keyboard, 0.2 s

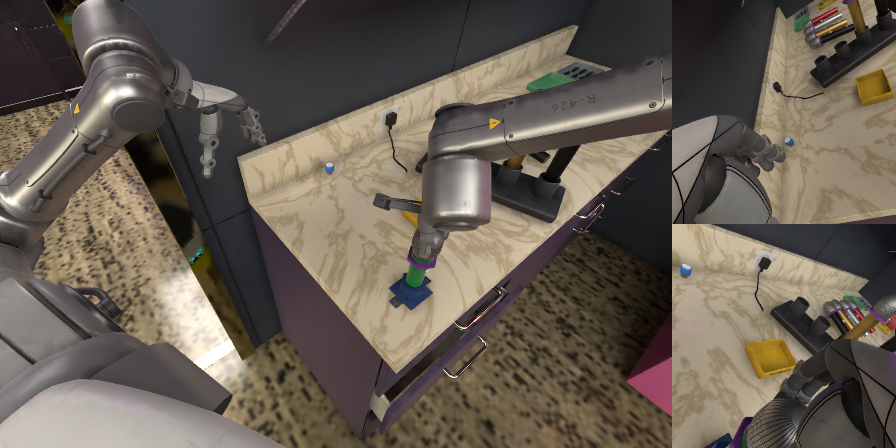R 168 462 389, 1 100 0, 39 0 92, 45, tips 14 21 134, 25 81 135, 7 83 136, -11 76 132. L -178 341 486, 0 100 0, -52 0 -85, 104, tips 9 10 133, 25 -112 135, 6 -113 135, -11 -113 131. Base. Camera 640, 0 73 68, 100 0 0

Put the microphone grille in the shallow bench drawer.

R> r2 w1 q15 x15 thumb 0 -1 0 middle 0 1 1 L> d1
